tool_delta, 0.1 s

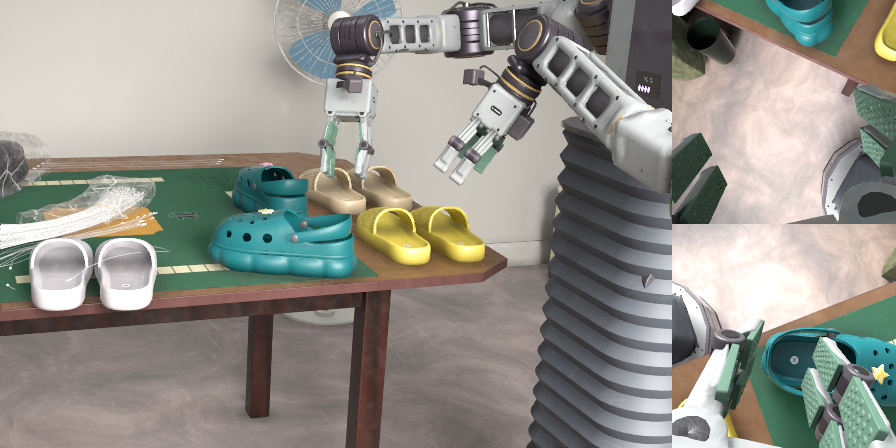R 37 394 1733, -4 91 -42, -96 7 27, 46. L 209 351 1563, -47 87 15, 39 5 92, 112. Camera 585, 2 28 96, 100 -6 0

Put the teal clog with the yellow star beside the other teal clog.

R500486498504502487500 L498500499500500500500
